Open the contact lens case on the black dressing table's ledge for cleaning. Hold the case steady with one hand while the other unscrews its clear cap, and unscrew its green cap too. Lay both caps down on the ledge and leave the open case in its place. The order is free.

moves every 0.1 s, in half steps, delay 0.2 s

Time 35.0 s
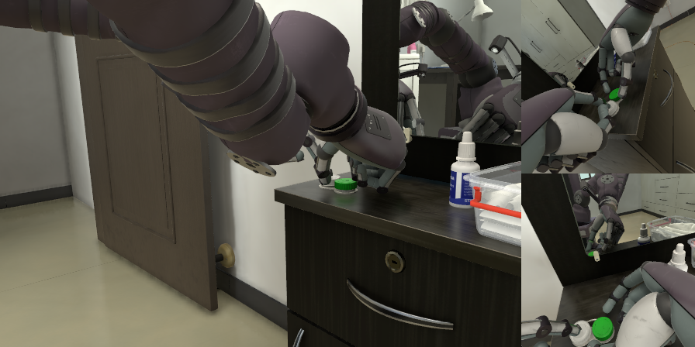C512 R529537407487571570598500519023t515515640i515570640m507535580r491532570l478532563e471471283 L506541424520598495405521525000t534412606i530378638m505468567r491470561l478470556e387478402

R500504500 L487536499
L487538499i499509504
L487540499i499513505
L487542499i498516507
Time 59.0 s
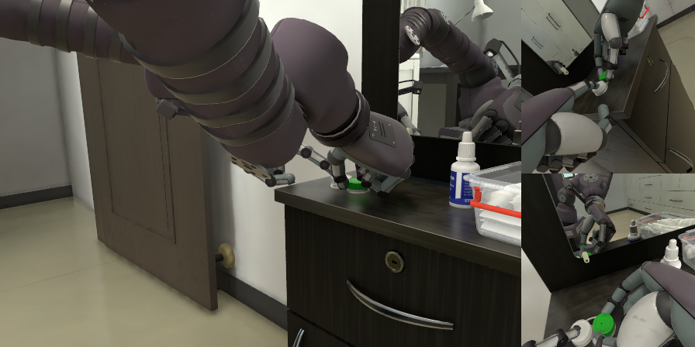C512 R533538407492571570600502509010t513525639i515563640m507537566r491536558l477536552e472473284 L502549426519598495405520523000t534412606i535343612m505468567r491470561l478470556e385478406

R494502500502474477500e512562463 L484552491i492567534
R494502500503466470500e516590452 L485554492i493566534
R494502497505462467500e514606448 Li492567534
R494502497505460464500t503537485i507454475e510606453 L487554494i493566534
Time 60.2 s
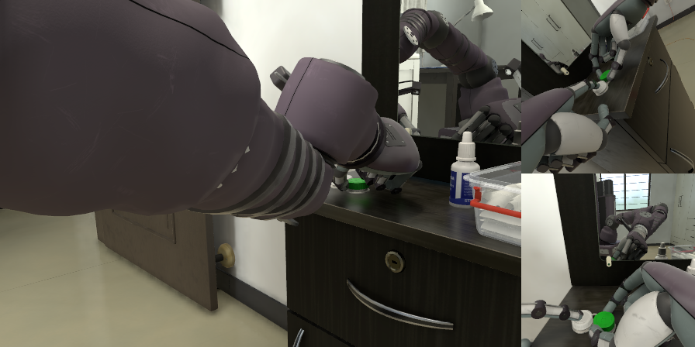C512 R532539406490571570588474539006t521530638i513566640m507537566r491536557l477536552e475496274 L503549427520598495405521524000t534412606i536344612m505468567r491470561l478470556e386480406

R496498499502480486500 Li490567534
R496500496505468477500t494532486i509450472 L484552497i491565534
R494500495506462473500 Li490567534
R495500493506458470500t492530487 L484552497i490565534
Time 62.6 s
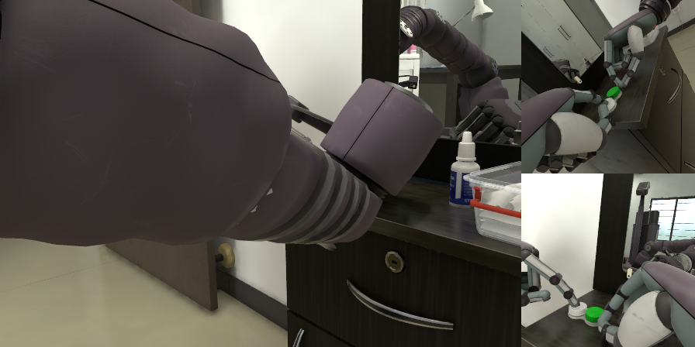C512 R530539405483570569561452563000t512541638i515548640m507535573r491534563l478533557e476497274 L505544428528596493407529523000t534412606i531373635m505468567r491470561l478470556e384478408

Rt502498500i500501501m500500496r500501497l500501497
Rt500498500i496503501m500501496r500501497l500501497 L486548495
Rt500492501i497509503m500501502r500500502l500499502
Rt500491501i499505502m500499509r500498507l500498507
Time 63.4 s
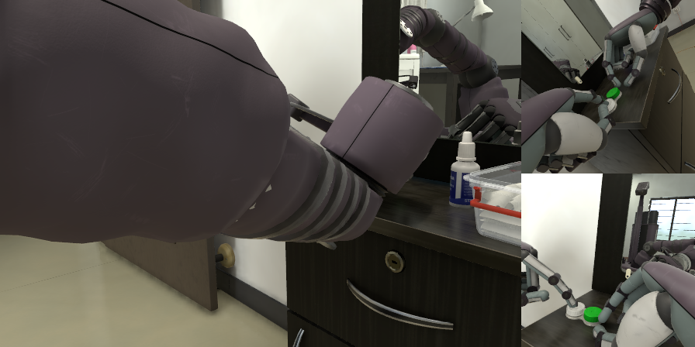C512 R531538405485571568562453562012t517525637i516568642m507535576r491533566l478533560e475496274 L505543428528596493407529522000t534412606i531374636m505468567r491470561l478470556e384478408

R500490497469534504500t497439487i500529499 L487552494508504524500
R499496499465536503500t495448483i500512501e490430523 L485556492508504526500
R499498501465536503500t488465483i500501502 L481562491509504532500
R499482507466536504500t494491496i500497501 L478568488510504536500
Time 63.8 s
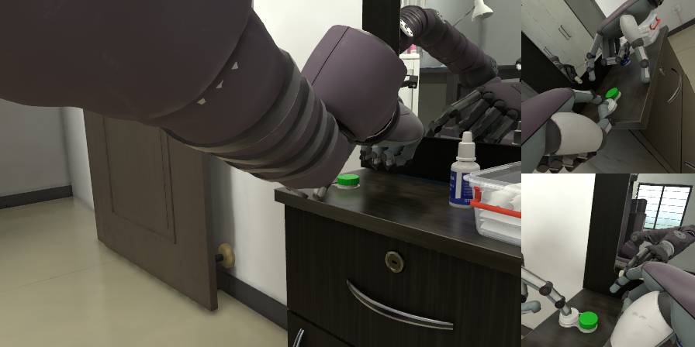C512 R531535404492580560572463558086t523474636i515613640m506535580r491532570l478532563e474487275 L505543428528596493407528522000t534412606i531374636m505468567r491470561l478470556e384478408

R502480507465536506500t495502500e475386572 L475576486512506540500i497537510
R505482510466534507500t498505502e469382588 L475584483512506543500
R508482510466534507500e469394594 L474592481512506546500
R509482511467534510500t500503502i500499500e475420590 L473598479514508550500
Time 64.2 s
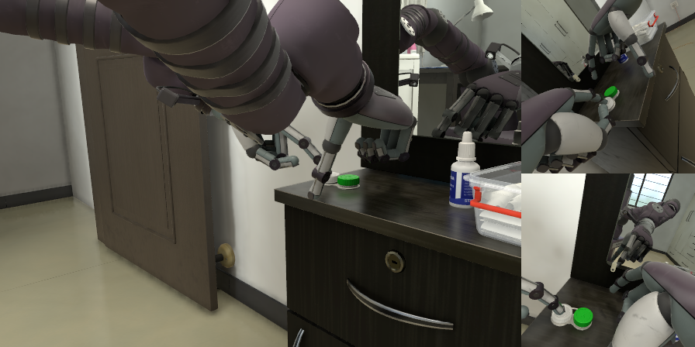C512 R532534404500589545584475549086t515472636i515611641m506535580r491532570l478532563e472474282 L504544428524597494406525523000t534412606i530370633m505468567r491470561l478470556e385478407

R509484511467532510500 L472602477514508553500
R506488511469528513500 L472596477514508553500
R505492513474524511500 L471590479514506550500i495562529
R503494511478520510500 L471580479514506547500
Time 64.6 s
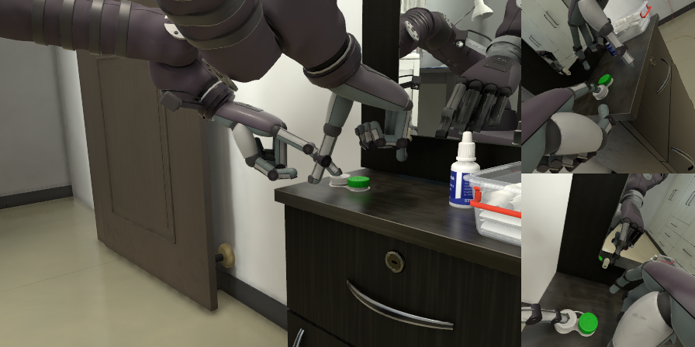C512 R533532405502596528593488536083t515475637i515610641m506535580r491532570l478532563e468460296 L503548427516599496404517524000t534412606i534345613m505468567r491470561l478470556e387481404

R502496510483514506500 L469576480513506545500
Lt501503505i491574545
L472572480
Lt501505507i489577548
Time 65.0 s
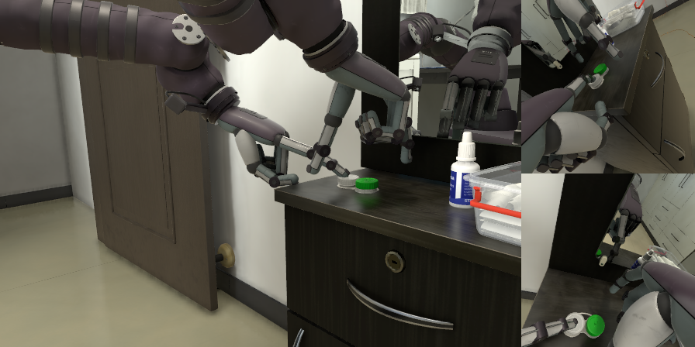C512 R534531406499599517596497526083t515475637i515610641m506535580r491532570l478532563e468459306 L502550427510599496404511525000t534408599i539334598m505468567r491470561l478470556e390485402

Lt501505508i488575548
Lt501506509i488577548
Lt500506510i488575548
Lt500507511i487577548
R501502499 Li487575548
R503504500 Lt501508512i487576548
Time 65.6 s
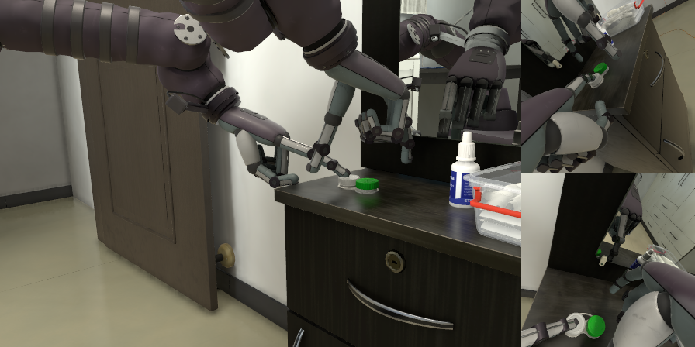C512 R534531406499599516597497526083t515475637i515610641m506535580r491532570l478532563e469459306 L502550427510599496404511525000t534409599i538334598m505468567r491470561l478470556e391486402

Lt501508513i487575548
R503502500 Lt501509514i487576548
Lt501510515i487575548
Lt501511515i487576548
Lt502511516i487575548
Lt502512517i487576547
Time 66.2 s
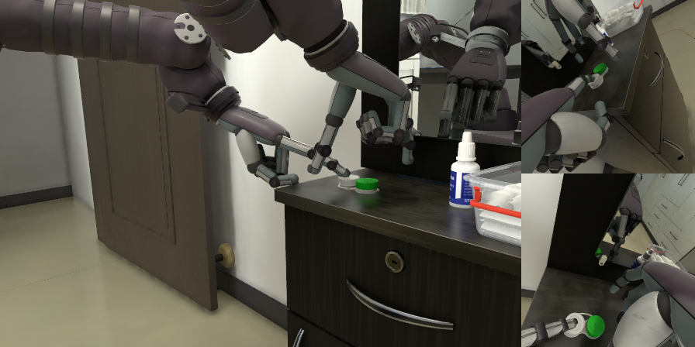C512 R534531406499599516597497526083t515475637i515610641m506535580r491532570l478532563e469459306 L502550427510599496404510525000t534409600i537334598m505468567r491470561l478470556e391486401

Ri501500499m500500506 Lt502513518i487575548
Ri504500499m499504526 Lt502514518i487576547
Ri507500499m499537552 Lt502515519i487575547
Ri507500500m500564552 Lt503515519
Rm501560530 Lt503516520
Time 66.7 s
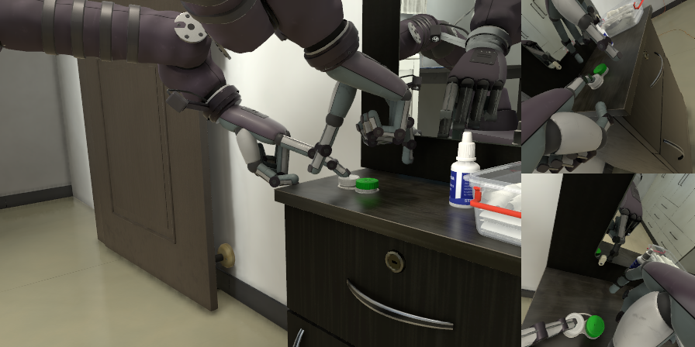C512 R534531406499599516597497526082t515475637i517609640m506535589r491532570l478532563e469459306 L502550427510599496404510525000t534409601i537335599m505468567r491470561l478470556e391487401

Rm501538506 Li487574546
Rm501518500 Lt503517520
hold
Rt500506502i500492500m500489501 L469578480t504518520
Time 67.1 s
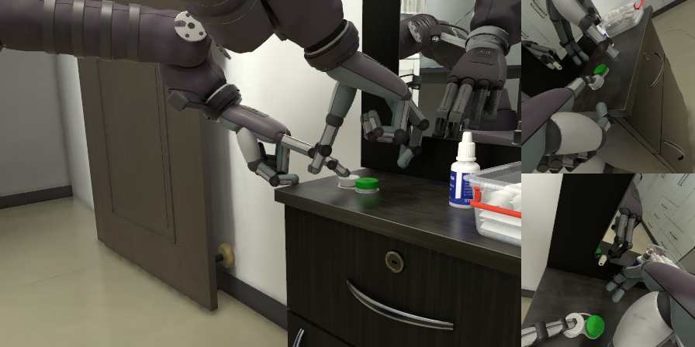C512 R534531406499599516597497526114t515475637i523609640m506600639r491532570l478532563e469459306 L503549427510599496404510525000t534409603i537335601m505468567r491470561l478470556e391487401

Rt500518502i500487500m500487500 L471576482
R501502501499502501500i500487500m500487500 L472574480t504518520i486573544
R500502503t500513500i500487500m500488500 L472570480t504518519
R500504503t500512500i500487500m500488501 L472566480t504518519
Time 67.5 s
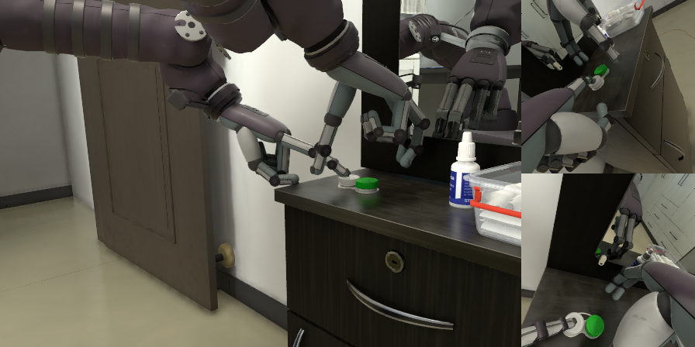C512 R534532406499599516597497526103t515482639i523602640m506597640r491532570l478532563e469459306 L503549427509599496404510525000t534410604i536336602m505468567r491470561l478470556e391487401

R500504503499502499500t500513500i500488500m500488500 L474564481i488573542
R500504503499502499500t500512500i500488500m500488500 L472562480t503518517i490573542
Rt500510500i500488500m500488500 L472562480
R500504503497502500500t500507500i500488500m500490500 L469560480t502515514
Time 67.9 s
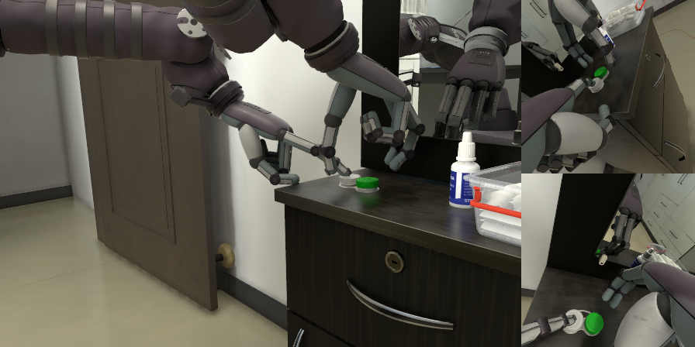C512 R534532406498599515597498525068t515501640i523585640m506583641r491532570l478532563e469460307 L504548427509600496404510525000t535413608i533338605m505468567r491470561l478470556e393490399

Rt500505500i500495500m500495500 L466560480t501513513i491570538e517538472
R502502504497504500500t500504500i500496500m500497500 L466560480t501511511e508522485
R500502503t500501500i500497499m500496499r500500499l500500499 Li492569537
R500502503t501521496i499486496m500486495r500501497l500500497 Lt500509509i493569537
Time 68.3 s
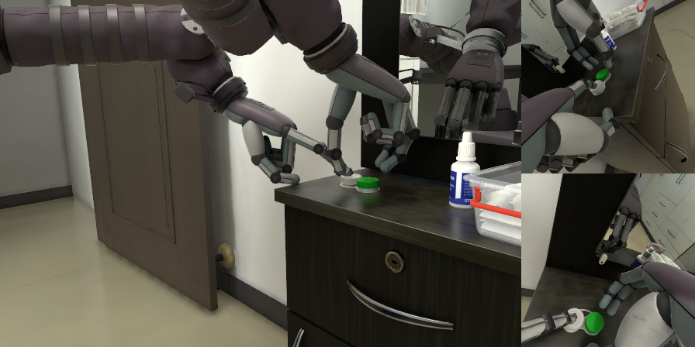C512 R534532406499599514597498524045t515512640i523572640m506571640r491532570l478532563e469460308 L505547427509600497404509526000t536417612i532341609m505468567r491470561l478470556e396497396

R500504503500502500500t500501500i500499500m500501500r500500501l500500501 Lt500508508
R500504503500502500500t501515497i499493499m500495498r500500499l500500499 L464562481t499507507
R500504503t499490502i501507503m500508503r500500502l500500502 Lt499505506
R500504503499502499500r500500501 Lt498504505
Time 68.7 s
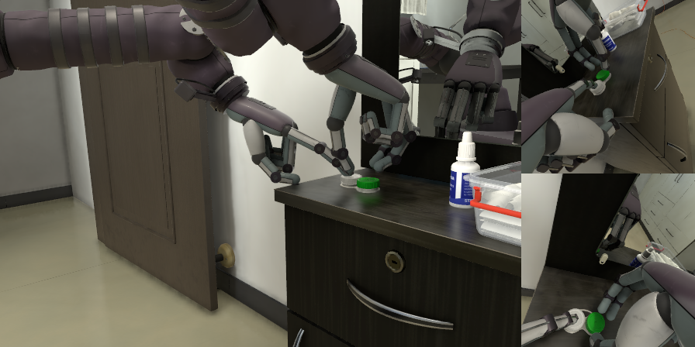C512 R534533407499599514597498522027t516522638i523565639m506564639r491532569l478532562e469460309 L505547427508600497404509526000t536418613i533342609m505468567r491470561l478470556e395497397

R502504504499502499500 Lt498503504i493569537
Ri500502500 Lt498502503
R500502503499502499500 Lt498501502i493569537
R500502503 Lt498500502
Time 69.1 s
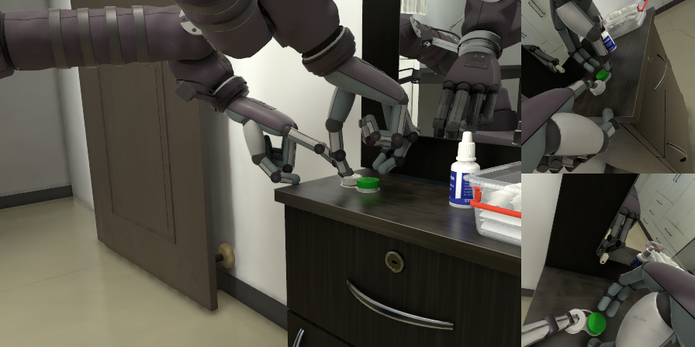C512 R534533407500599513598497521039t515515640i524569641m506569640r491532570l478532563e470461310 L505547428508600497404509526000t536417612i534341609m505468567r491470561l478470556e395497397

R500502503499502501500 Lt498499501
R501504501499502501500 Lt499499499
Lt500498498
Lt500498498
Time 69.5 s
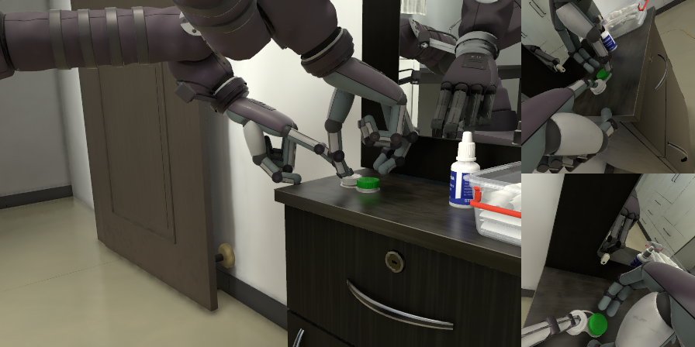C512 R534534408500599513598497520040t515515640i524570641m506569640r491532570l478532563e470461310 L505547428508600496404509526000t534416612i535341608m505468567r491470561l478470556e395497397

Lt500497496
Lt501497496
Lt501498496
hold
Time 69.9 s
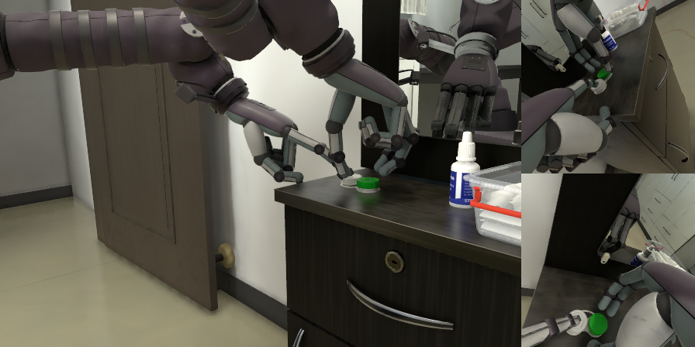C512 R535534408500599512598498520040t515515640i524570641m506569640r491532570l478532563e470461311 L505547428509600496404510526000t534413608i536341608m505468567r491470561l478470556e395497397

L466552463514504535500e506494484
R497500500 L460552461514502535500e498464490
R496500499 L450552463513496536500i490570538e488436492
R494500497 L436552469512492535500e484422488
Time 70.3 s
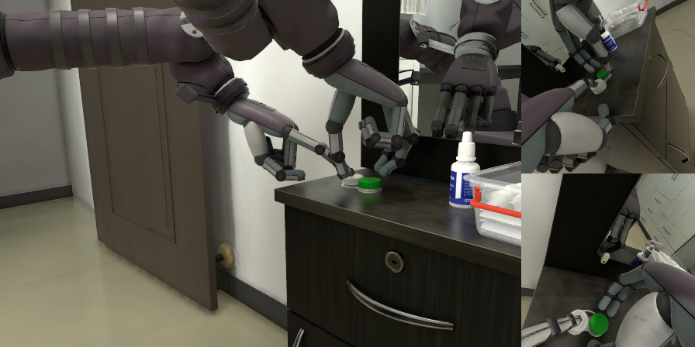C512 R535534408500599512598498520040t515515640i524570641m506569640r491532570l478532563e470461311 L506547427509600497404509526000t535411605i535341608m505468567r491470561l478470556e395496397

R494500497 L435550471510490533500i493571539
R494500497 L439548472510490531500i494571541
R494500497 L448546474510490531500
R494500497 L455546478
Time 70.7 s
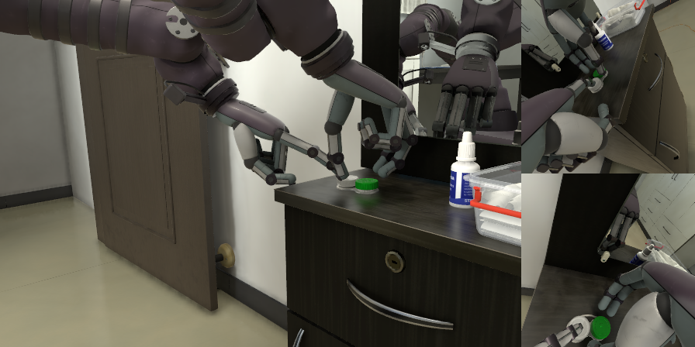C512 R534534407500599512598498520040t515515640i524570641m506569640r491532570l478532563e470461310 L500547423507600498402507519000t535411605i533338604m505468567r491470561l478470556e387475400

L464546483507496531500i494572541
R496500499 L471546487i494572541
R497500500
hold
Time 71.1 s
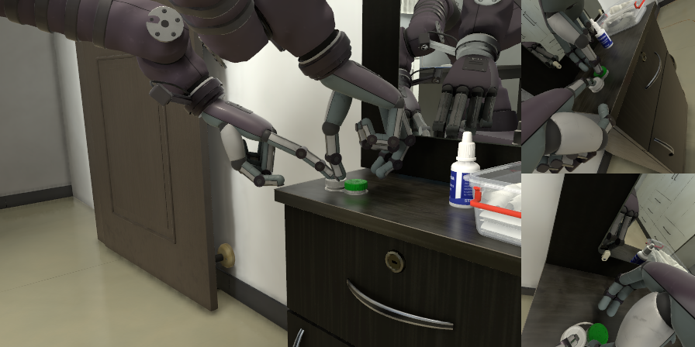C512 R533534407500599512598498520040t515515640i524570641m506569640r491532570l478532563e469460310 L496547421507600499401507514000t535411605i535338605m505468567r491470561l478470556e384469399

hold
L481548494
hold
hold
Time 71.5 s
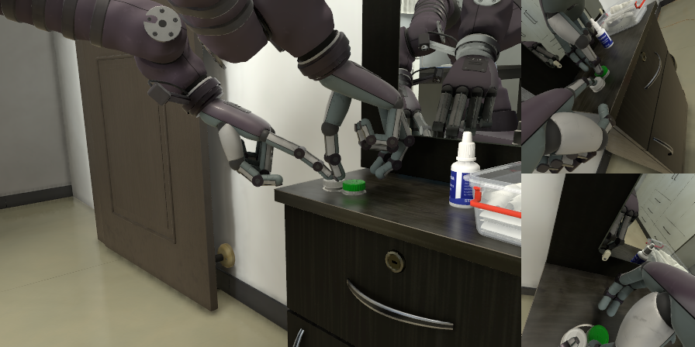C512 R533535407500599512598498520040t515515640i524570641m506569640r491532570l478532563e469460310 L496547421507600499401507514000t535411605i537338605m505468567r491470561l478470556e384468399

hold
R497498500 Li490571541
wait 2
R496494496500498500500t500501500i500498500m500499500
R491494492500494500500
R490494491501488499500
R490496491501484499500
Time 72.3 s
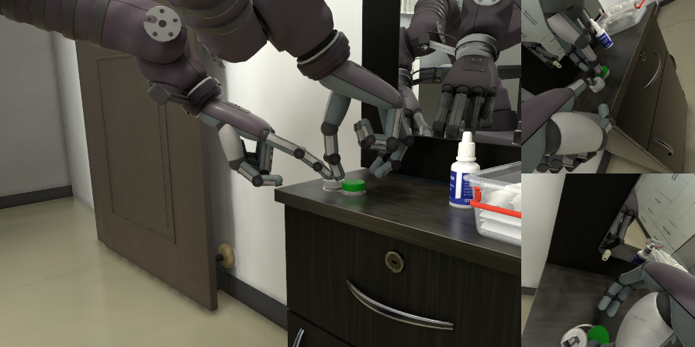C512 R533534407500599512598498520040t515515640i524569641m506569640r491532570l478532563e469460310 L496547421507600499401507514000t535411605i536338605m505468567r491470561l478470556e384468399

R491504492501484499500
R494514495500484500500 Li490571541
R496520499
R497522500
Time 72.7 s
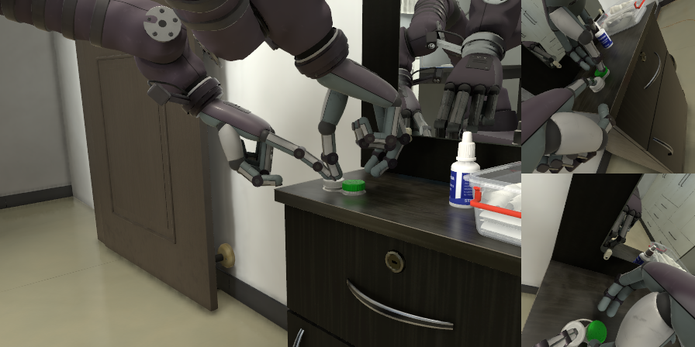C512 R532534406499599513596497527038t515516640i524568641m506568640r491532570l478532563e468459307 L496547421507600499401507514000t535411605i536338605m505468567r491470561l478470556e384468399

R497518500
hold
hold
hold
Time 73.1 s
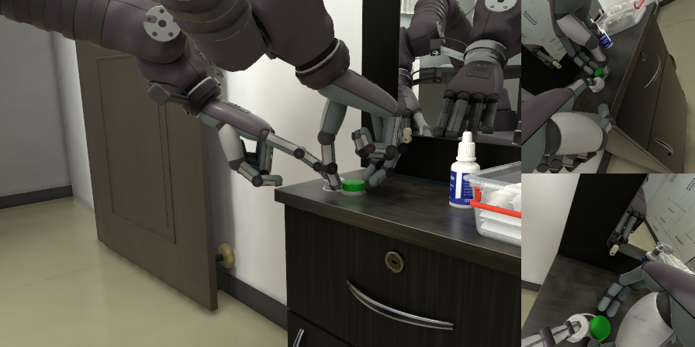C512 R531537405499599512595497531038t515516640i524568641m506568640r491532570l478532563e469460306 L496547421507600499401507514000t535411605i536338605m505468567r491470561l478470556e384468399

hold
Rt500505500i500495500m500495500
hold
R500498500500498500500t500505500i500495500m500495500
Rt500501500i500499500m500499500
